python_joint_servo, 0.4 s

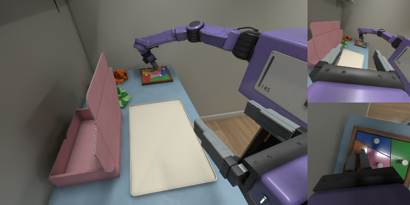R joints 102 76 59 55 42 123 98, 354 -706 44, -48 -14 -87, -28 96 0, 14. L joints 144 68 39 117 32 -55 101, 447 107 334, 5 -100 -8, -100 -5 5, 94. Torso joints 680. Base. Camera 602 233 516, -17 -74 -65, -96 27 -6
right.servo_j([1.772, 1.328, 1.038, 0.964, 0.730, 2.154, 1.714])
right.gripper.move(0.014)
left.servo_j([2.516, 1.179, 0.679, 2.049, 0.560, -0.956, 1.765])
left.gripper.move(0.094)
torso.move(0.680)
base.move(0.000, 0.000, 0.000)

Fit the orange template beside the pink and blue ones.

right.servo_j([1.744, 1.321, 1.044, 0.953, 0.760, 2.122, 1.734])
right.gripper.move(0.000)
left.servo_j([2.514, 1.177, 0.680, 2.048, 0.562, -0.956, 1.764])
